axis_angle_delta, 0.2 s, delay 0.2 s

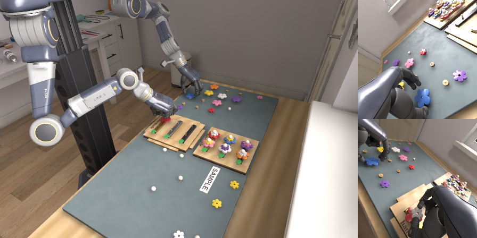R 361 24 57, -8 17 -98, 89 46 1, 11, tips 18 29 106, 18 65 108, 6 45 64, -10 43 56, -22 41 51. L 363 259 43, 1 0 -100, -100 3 -1, 47, tips 15 -15 124, 23 -78 126, 6 -77 126, -10 -41 66, -22 -39 59. Base. Camera 798 -617 614, -40 69 -60, 88 48 -3

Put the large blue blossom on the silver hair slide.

right position: 0.1 0.0 -0.9; gripper: 0.0; thumb: -0.1 0.2 -0.1; index: 0.1 -0.5 -0.2; middle: 0.0 0.0 0.0; ring: 0.0 0.0 0.1; little: 0.0 0.0 0.0
left position: 0.0 0.0 -1.2; rotation: -0.39 -0.90 -0.18 0.1; gripper: 3.4; thumb: 0.0 -0.7 0.0; index: 0.0 0.6 0.0; middle: 0.0 0.5 0.0; ring: 0.0 0.0 0.0; little: 0.0 0.0 0.0
base: 0.0 0.0 0.0
